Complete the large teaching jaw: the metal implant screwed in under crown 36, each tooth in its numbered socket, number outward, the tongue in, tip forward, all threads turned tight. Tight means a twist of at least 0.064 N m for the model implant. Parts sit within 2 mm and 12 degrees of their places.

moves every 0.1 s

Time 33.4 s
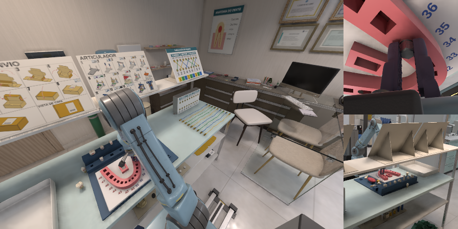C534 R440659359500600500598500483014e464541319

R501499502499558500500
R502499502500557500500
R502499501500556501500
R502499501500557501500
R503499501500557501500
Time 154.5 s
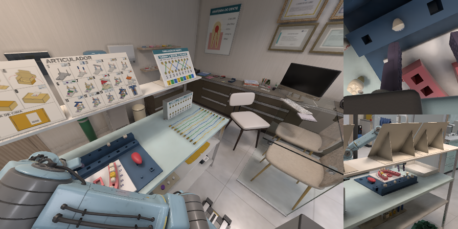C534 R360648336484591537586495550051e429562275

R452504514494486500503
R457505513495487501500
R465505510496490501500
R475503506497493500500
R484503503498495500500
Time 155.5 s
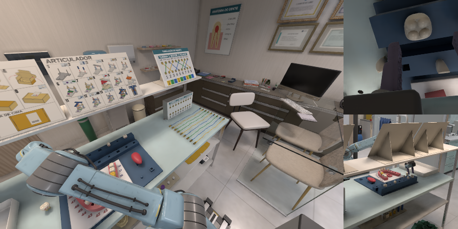C534 R340650342477594525574501567054e421577294

R498504503497500496500
R498508505494500494488
R497512507492500493500
R497514507493500493496
R499516504496500496500
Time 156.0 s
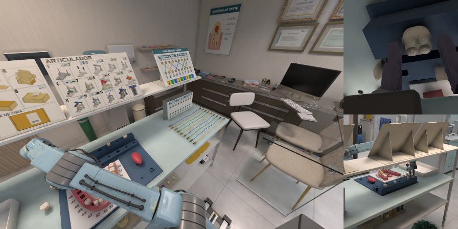C534 R339655345488598515574500567038e418588303

R500512501498500499496
R501506500
R501502501
hold
hold
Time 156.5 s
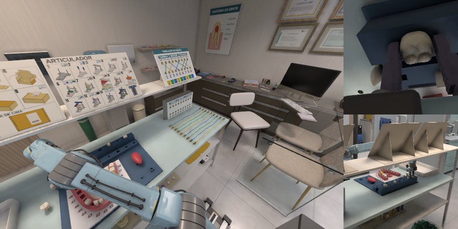C534 R339658345488598513574500567034e417590304

R500500500500500500466
hold
hold
hold
hold
hold
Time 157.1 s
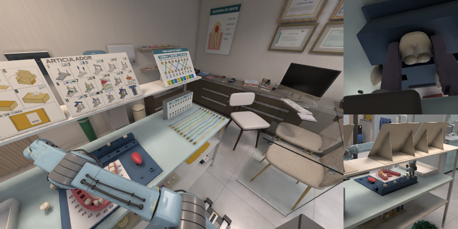C534 R339658345488598513574500567031e417590304

R500494500
R500487500502500501500
R501481499506500505500
R504479496509502509500
R516479489505511506500
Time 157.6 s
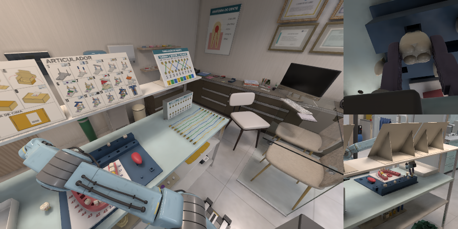C534 R340651345481596521575501566031e420581299

R528483481498521502500
R535493475495529500500
R541502471494533499500e510479463
R543507469494535498500e509484462
R543508469495536498500
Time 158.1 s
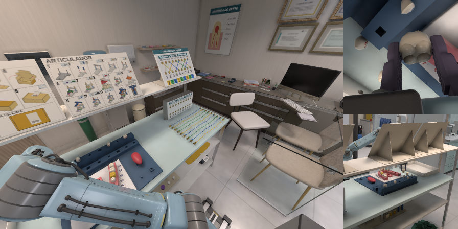C534 R362648329493598521599504512031e427566280

R543507469496536498500
R543508469497535498500
R540507472499533497500
R535506475500529497500
R525504481500521498500
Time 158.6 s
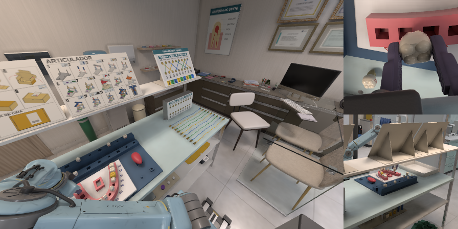C534 R383652314509598518589500454031e433561262

R517503487500515499500
R508502494500508499500
R503501498
hold
hold
R499501500499500500500
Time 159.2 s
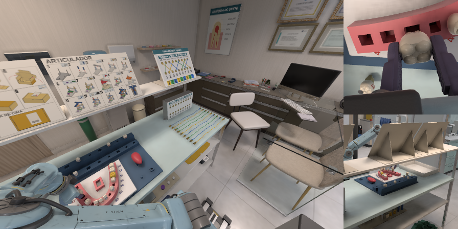C534 R386653312512598517584499445031e434561258

R499502501497500501500
R500503501497500501500
R501504500
R500505499
R500506500
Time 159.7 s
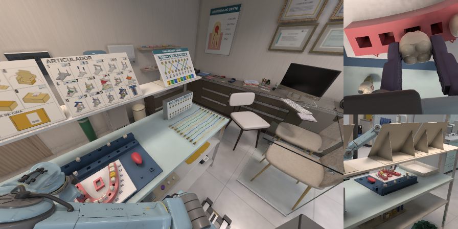C534 R386655312511598514584499445031e433561260

R500506501
R500506500
R500505500
R500505500
R500506500
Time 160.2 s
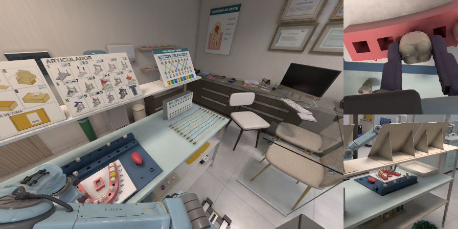C534 R386658312511598514584499445031e432563260

R500506500
R500505500
R500505500
R500505500
hold
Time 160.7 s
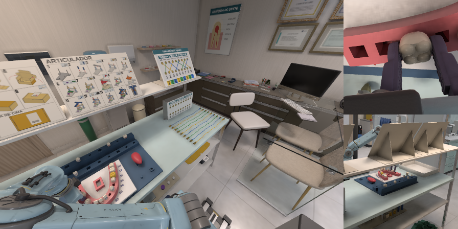C534 R386660312511598514584499445031e431564260

R500502500
R500501500
hold
hold
R500501500500500500510
R500501500500500500504
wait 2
R500501500500500500503
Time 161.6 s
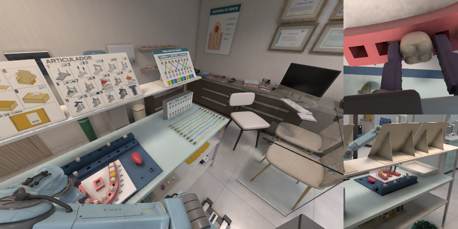C534 R386660312511598514584499445035e431564260

R499501500
R499497501
R499489501500499500500
R497485501499493499500
R492486501497483498500
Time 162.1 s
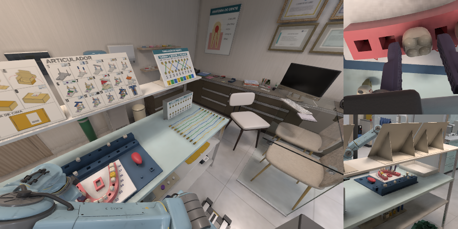C534 R385656312511598514586498449038e432562261

R488491503496474497500
R486495505495469497500
R485498504495466497500
R485500504496466497500
R485501504496466497503
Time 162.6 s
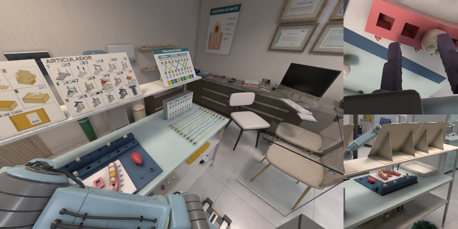C534 R378654314509599511600491499038e432560272

R485502504495465498500
R485502504495465498500
R485501504496465498500
R485502503497466498500
R485502503496466498500
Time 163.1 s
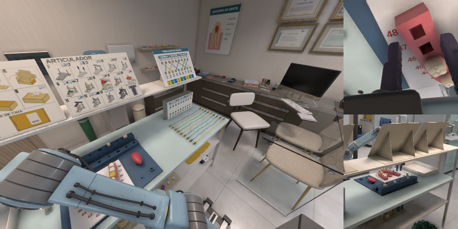C534 R369654316506599508574490566041e430562284

R485502504496465499500
R485502505497466499500
R485502503497466499500
R485503503497466499500e495510514
R485502504497465500500e495511513
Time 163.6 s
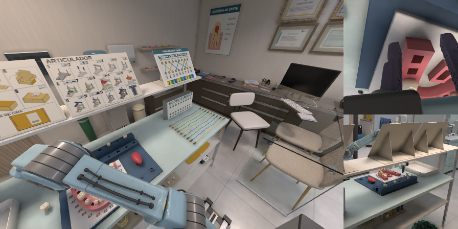C534 R361656319504600505517494598041e427567294

R485502504497465500500
R485502504497465500503
R485501504498465500500
R485502504498465500500
R484502504498465501500
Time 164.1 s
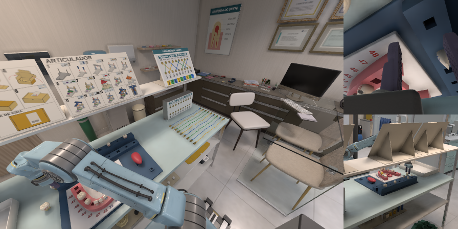C534 R352656321502600502452499588044e424574302

R486502504498467501500
R487502503498470501500
R490502502499477501500
R493501502499483501500
R496500501499490501500
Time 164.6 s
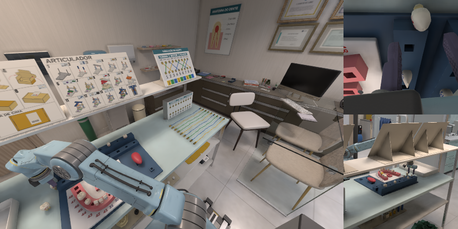C534 R346657322500600499416500554044e422581307

R498500500500496500500
hold
R500500500
hold
hold
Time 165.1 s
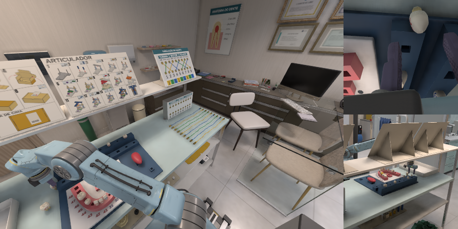C534 R346657323500600499414500551044e422581307

R498503499500498500496
R496506498500496500489
R493510497500493500500
R492511497500491500495
R493514497500492500500
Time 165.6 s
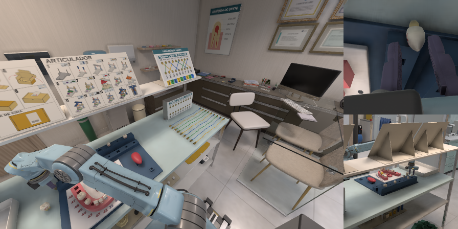C534 R343661321500600499409500541029e420586307

R495514498500495500500
R498513499500497500500
R499511500500499500495
R499506500
R498502501
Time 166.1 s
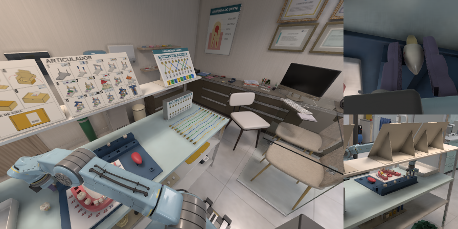C534 R342667321500600499407500538024e418591307

hold
hold
R500500500500500500476
hold
hold
